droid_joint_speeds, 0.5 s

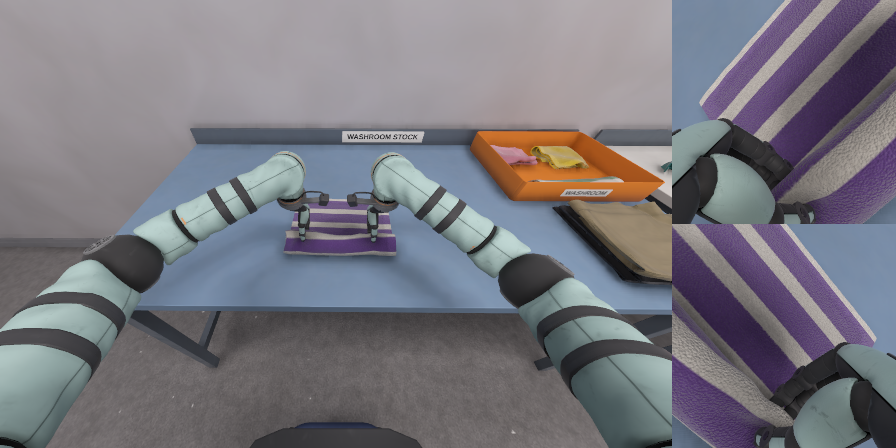R joints 71 31 -41 82 93 -122 93, 576 -97 845, -42 1 -91, 91 -2 -42, 10, tips 13 27 105, 17 51 106, 4 49 106. L joints 77 35 -52 79 96 -111 88, 581 86 844, -41 1 -91, -91 2 41, 13, tips 13 -26 105, 18 -50 106, 4 -52 105. Torso joints 178. Base. Head 0 34. Camera 192 0 1295, 69 0 -73, 0 -100 0

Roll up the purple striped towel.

[0.12, -0.14, 0.01, -0.48, 0.06, 0.02, -0.25, 0.92, 0.000, 0.000, 0.000, 0.000, 0.000, 0.000, 0.000, 0.000, 0.000, 0.09, -0.18, 0.01, -0.49, 0.11, -0.02, -0.26, 0.89, 0.000, 0.000, 0.000, 0.000, 0.000, 0.000, 0.000, 0.000, 0.000, 0.000, 0.000, 0.000, 0.000, 0.00, 0.00]
